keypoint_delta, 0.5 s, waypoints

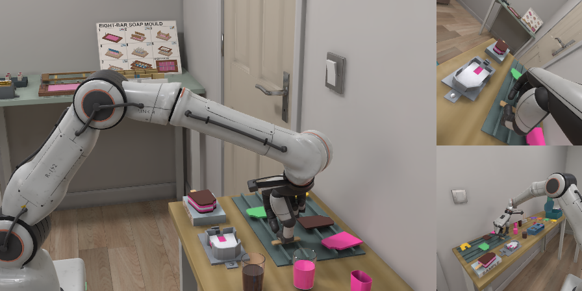R 143 633 1176, 8 100 4, -24 -2 97, 4, tips 25 48 155, 25 85 157, 9 62 105, -14 57 94, -30 56 85. Base. Camera 1538, 0 33 95, 100 0 0

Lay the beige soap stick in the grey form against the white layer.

R501515502501500493498500502t500500500i500500500m500500500r500500500l500500500
